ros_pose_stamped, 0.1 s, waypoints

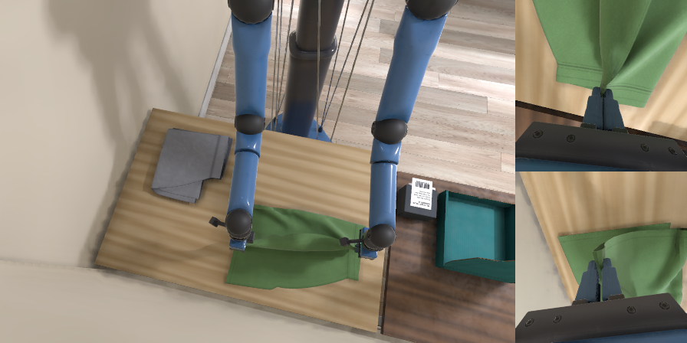R 597 -275 139, 15 -4 -99, -97 20 -16, 10. L 615 148 86, 7 -2 -100, -98 18 -8, 6. Base. Camera 731 -197 1280, -33 -1 -94, 1 100 -2
right_pose: {position: {x: 0.5965, y: -0.2751, z: 0.1392}, orientation: {x: -0.629, y: 0.773, z: -0.064, w: 0.047}}
right_gripper: {position: 0.0101}
left_pose: {position: {x: 0.6150, y: 0.1480, z: 0.0862}, orientation: {x: -0.640, y: 0.767, z: -0.032, w: 0.022}}
left_gripper: {position: 0.0059}
base: {forward: 0.0000, left: 0.0000, turn_left: 0.000}

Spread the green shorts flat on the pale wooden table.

right_pose: {position: {x: 0.5959, y: -0.2759, z: 0.1388}, orientation: {x: -0.629, y: 0.773, z: -0.064, w: 0.047}}
right_gripper: {position: 0.0050}
left_pose: {position: {x: 0.6147, y: 0.1475, z: 0.0863}, orientation: {x: -0.639, y: 0.768, z: -0.035, w: 0.028}}
left_gripper: {position: 0.0050}
base: {forward: -0.0001, left: 0.0006, turn_left: 0.000}
